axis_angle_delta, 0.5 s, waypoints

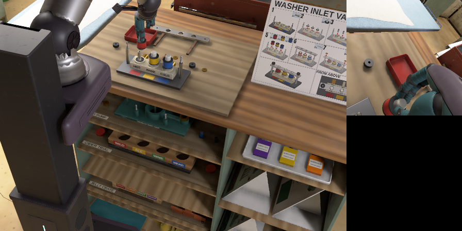R 576 -20 988, 1 0 -100, 89 46 1, 10, tips 15 33 124, 24 57 125, 6 59 125, -10 40 58, -21 40 53. Base. Camera -692 -507 1856, 70 20 -68, 29 -96 3

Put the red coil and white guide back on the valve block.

position: -6.8 -1.9 4.8; rotation: 0.33 0.92 0.21 0.3; gripper: 0.0; thumb: 0.2 1.9 -0.7; index: -0.2 -0.9 -0.3; middle: -0.1 -0.7 -0.3; ring: 0.0 0.1 -0.1; little: 0.0 0.1 -0.1
base: 0.0 0.0 0.0
